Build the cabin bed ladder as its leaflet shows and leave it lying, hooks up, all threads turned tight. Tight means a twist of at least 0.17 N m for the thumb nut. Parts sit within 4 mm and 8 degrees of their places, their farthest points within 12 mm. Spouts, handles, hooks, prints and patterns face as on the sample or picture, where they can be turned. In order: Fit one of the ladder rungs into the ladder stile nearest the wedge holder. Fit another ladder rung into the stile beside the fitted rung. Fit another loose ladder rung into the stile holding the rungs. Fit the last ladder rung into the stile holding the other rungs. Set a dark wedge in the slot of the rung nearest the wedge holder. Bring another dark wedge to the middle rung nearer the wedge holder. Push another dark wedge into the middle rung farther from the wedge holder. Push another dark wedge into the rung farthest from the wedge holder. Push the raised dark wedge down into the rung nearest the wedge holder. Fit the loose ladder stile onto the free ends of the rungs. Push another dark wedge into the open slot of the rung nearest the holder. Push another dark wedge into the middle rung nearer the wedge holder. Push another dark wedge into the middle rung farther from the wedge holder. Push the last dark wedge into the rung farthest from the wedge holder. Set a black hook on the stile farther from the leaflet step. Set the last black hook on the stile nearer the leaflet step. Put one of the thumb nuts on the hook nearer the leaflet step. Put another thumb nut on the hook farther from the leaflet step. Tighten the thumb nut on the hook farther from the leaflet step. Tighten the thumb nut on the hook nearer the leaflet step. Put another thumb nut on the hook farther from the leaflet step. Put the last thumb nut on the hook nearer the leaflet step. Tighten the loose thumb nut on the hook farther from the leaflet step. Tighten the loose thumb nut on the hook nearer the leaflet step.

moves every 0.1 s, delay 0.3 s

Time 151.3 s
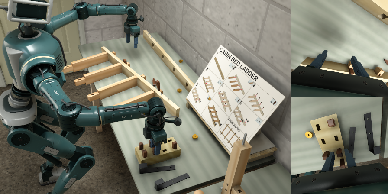C537 R509726456500600501535501406032e435673445 L478716660497600497556499417075e406667673

hold
hold
hold
hold
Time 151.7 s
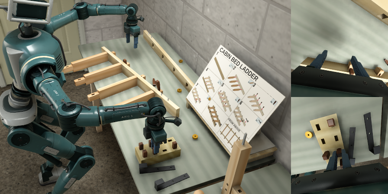C537 R509726456500600501535500406014e435673445 L478716660497600497556499417075e406667673

R500487500 L496500510
R500473500 L492500521
R499460500 L488500532
R499454500e504488504 L486500538
R500460500 L488500532
R500471500 L492500522
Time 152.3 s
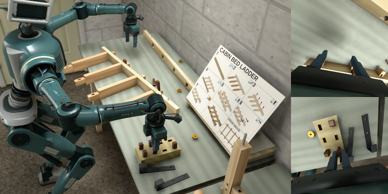C537 R509721456500600501535501406014e435672445 L477716665497600497556499417075e404667675

R500487499 L496500510
R500497500
L500500500
hold
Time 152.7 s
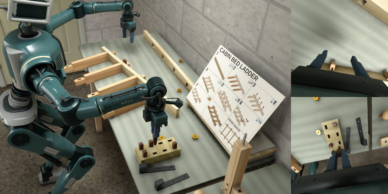C537 R509704456500600501535501406014e437668447 L472717679497600497556499417075e398668679

B498500500
B491500500
B480500500
B473500500
